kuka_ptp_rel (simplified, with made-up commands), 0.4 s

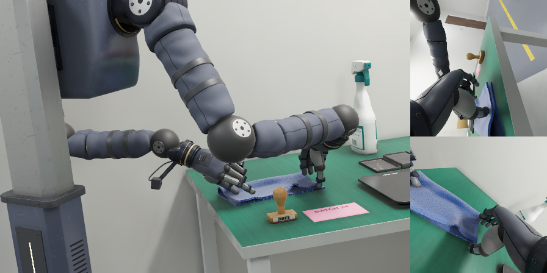R joints -15 33 24 90 85 -72 -77, 391 -404 30, 16 18 -97, 64 73 24, 58, tips 15 10 125, 21 83 125, 4 83 126, -13 83 122, -28 86 109. L joints 12 -1 -80 88 10 -26 -47, 250 -283 30, 55 -46 -69, 45 87 -23, 38, tips 15 -11 125, 15 -83 126, 7 -43 74, -10 -40 66, -21 -39 59. Torso joints 787. Camera -1058 -1084 508, 81 55 -22, 54 -83 -10

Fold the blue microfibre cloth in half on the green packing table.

R: PTP_REL {A1 -1.86, A2 1.40, A3 2.49, A4 2.80, A5 1.39, A6 -1.56, A7 1.96}
R: GRIP(57.6)
L: PTP_REL {A1 -3.73, A2 -0.52, A3 2.99, A4 5.31, A5 -4.95, A6 -4.92, A7 1.33}
L: GRIP(37.8)
